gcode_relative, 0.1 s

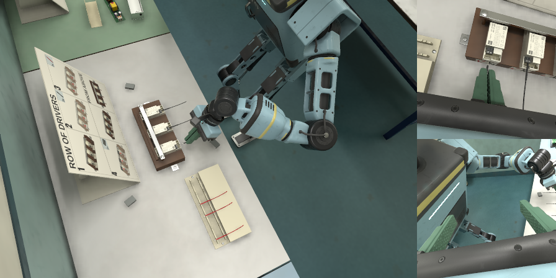R 367 -78 349, -44 82 -35, 89 44 -10, 110. L 551 318 58, 55 -2 -83, -4 -100 0, 2. Base. Camera 772 706 1005, -27 -34 -90, -88 46 9

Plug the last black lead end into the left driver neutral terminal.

T2 G91 G1 X5.8 Y0.0 Z-1.1 A0.0 B0.0 C0.0 S0.3
